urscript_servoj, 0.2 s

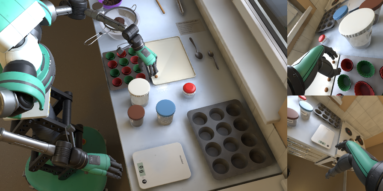R joints 27 146 -54 136 -44 13 163, 298 -435 193, 0 0 -100, 100 0 0, 96, tips 15 -12 123, 21 106 124, 4 106 125, -13 107 122, -28 104 102. L joints 51 45 -58 99 62 -58 2, 514 115 59, -1 0 -100, -73 69 0, 40, tips 15 -19 124, 24 -74 125, 7 -74 125, -10 -40 66, -21 -39 59. Torso joints 352. Base. Camera 421 -931 1338, 4 58 -82, 99 -10 -2
servoj([0.4754, 2.5533, -0.9453, 2.3795, -0.7724, 0.2230, 2.8462]) # right
rq_move(0) # right
set_thumb([0.015, -0.012, 0.123]) # right
set_index([0.021, 0.106, 0.124]) # right
set_middle([0.004, 0.106, 0.125]) # right
set_ring([-0.013, 0.107, 0.122]) # right
set_little([-0.028, 0.104, 0.102]) # right
servoj([0.8959, 0.7931, -1.0172, 1.7347, 1.0907, -1.0078, 0.0322]) # left
rq_move(150) # left
set_thumb([0.015, -0.019, 0.124]) # left
set_index([0.024, -0.074, 0.125]) # left
set_middle([0.007, -0.074, 0.125]) # left
set_ring([-0.010, -0.040, 0.066]) # left
set_little([-0.021, -0.039, 0.059]) # left
set_torso([0.352])
set_base([0.000, 0.000, 0.0000])

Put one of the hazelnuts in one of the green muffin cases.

servoj([0.9322, 0.7403, -1.0124, 1.5857, 1.2494, -1.0021, -0.2457]) # left
rq_move(143) # left
set_thumb([0.015, -0.018, 0.124]) # left
set_index([0.024, -0.074, 0.126]) # left
set_middle([0.007, -0.073, 0.125]) # left
set_base([0.000, 0.000, -0.0001])
